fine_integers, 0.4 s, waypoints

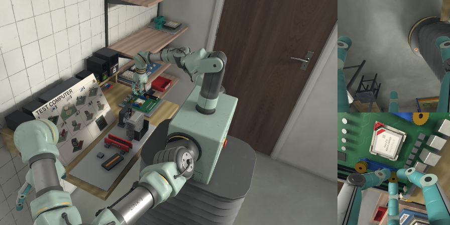R 533 -535 52, -1 0 -100, 98 -20 -1, 13, tips 0 -15 146, 12 7 146, -14 7 146. L 329 427 307, -1 0 -100, 30 -95 0, 142, tips 0 82 147, 71 -41 147, -71 -41 147. Base. Camera -89 765 1011, 24 -76 -60, -92 -38 12
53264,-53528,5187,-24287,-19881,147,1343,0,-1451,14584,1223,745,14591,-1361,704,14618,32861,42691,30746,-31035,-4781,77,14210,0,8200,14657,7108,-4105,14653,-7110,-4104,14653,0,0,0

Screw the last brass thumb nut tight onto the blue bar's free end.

53127,-53647,5193,-21830,-22601,-35,1714,0,-1724,14585,1421,850,14600,-1557,831,14626,32870,42729,30735,-31048,-4784,76,14210,0,8202,14656,7109,-4106,14652,-7109,-4104,14653,15,14,3
